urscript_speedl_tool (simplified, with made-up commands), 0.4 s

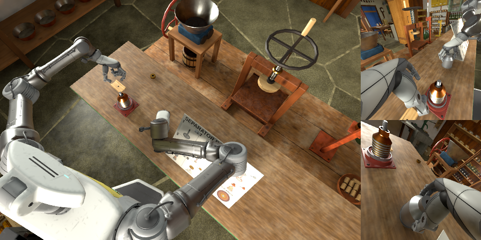R -98 1095 470, 0 100 0, 10 0 99, 63, tips 11 7 134, 26 86 135, 7 87 135, -11 44 68. L -344 988 676, 8 88 -47, -98 -2 -20, 28, tips 15 -19 122, 17 -82 124, 7 -47 79, -11 -44 71. Base. Camera 1155, 0 91 41, 100 0 0

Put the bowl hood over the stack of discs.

right: speedl(in_tool([0.046, 0.041, -0.144, 0.00, -0.01, -0.06]), a=5)
right: rq_move(136)
right: set_thumb([0.000, 0.003, -0.001])
right: set_index([0.000, -0.005, -0.003])
right: set_middle([-0.001, -0.003, 0.001])
right: set_ring([0.000, 0.003, -0.009])
left: speedl(in_tool([-0.107, 0.059, 0.004, 0.35, 0.04, -0.58]), a=5)
left: rq_move(185)
left: set_thumb([0.000, 0.000, 0.000])
left: set_index([0.000, 0.000, 0.000])
left: set_middle([0.000, 0.001, 0.002])
left: set_ring([0.000, 0.000, 0.000])
set_base([0.000, 0.000, 0.000])
